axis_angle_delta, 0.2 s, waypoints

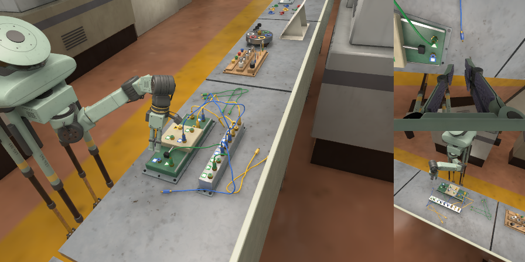R 727 -11 215, -15 -27 -95, 29 -93 22, 24. Base. Camera 1255 -608 893, -38 67 -63, 90 43 -9

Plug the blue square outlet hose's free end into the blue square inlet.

position: 2.2 -2.1 -4.7; rotation: -0.54 0.80 0.25 8.2
base: 0.0 0.0 0.0
